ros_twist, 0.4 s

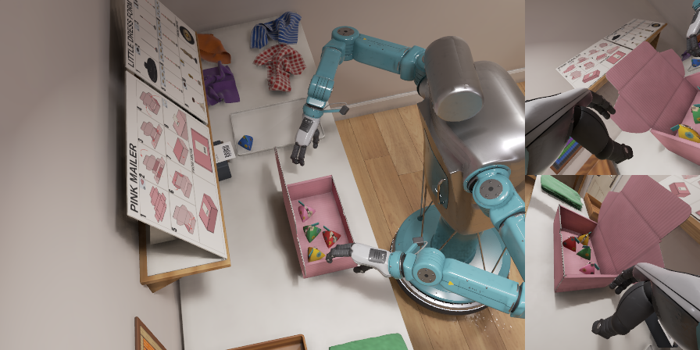R 535 -130 908, 1 1 -100, 73 69 1, 66, tips 15 7 124, 21 87 125, 4 88 125. L 527 308 993, 52 -24 -82, -74 35 -57, 66, tips 15 -7 125, 21 -87 126, 4 -87 125. Base. Camera 681 882 2213, 1 -59 -80, -98 15 -12

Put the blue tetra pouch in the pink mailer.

right_twist: {linear: {x: 0.205, y: -0.209, z: -0.023}, angular: {x: 0.01, y: 0.00, z: -0.96}}
right_gripper: {position: 0.066}
right_thumb: {thumb_x: 0.000, thumb_y: 0.000, thumb_z: 0.000}
right_index: {index_x: 0.000, index_y: 0.000, index_z: 0.000}
right_middle: {middle_x: 0.000, middle_y: 0.000, middle_z: 0.000}
left_twist: {linear: {x: 0.000, y: 0.000, z: 0.000}, angular: {x: 0.00, y: 0.00, z: 0.00}}
left_gripper: {position: 0.066}
left_thumb: {thumb_x: 0.000, thumb_y: 0.000, thumb_z: 0.000}
left_index: {index_x: 0.000, index_y: 0.000, index_z: 0.000}
left_middle: {middle_x: 0.000, middle_y: 0.000, middle_z: 0.000}
cmd_vel: {linear: {x: 0.000, y: 0.000}, angular: {z: 0.000}}
